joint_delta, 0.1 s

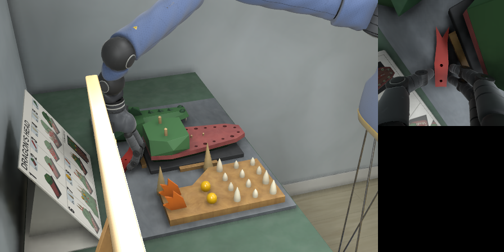R joints 105 16 -121 71 -70 24 -13, 937 -107 34, -2 1 -100, -92 38 2, 33, tips 0 -27 176, 15 28 178, -15 28 178. Torso joints 631. Base. Camera 870 1090 809, -10 -87 -49, -99 13 -3

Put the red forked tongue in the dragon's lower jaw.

R499499500497499504497493t500503501i500496500m500495500 B500500500
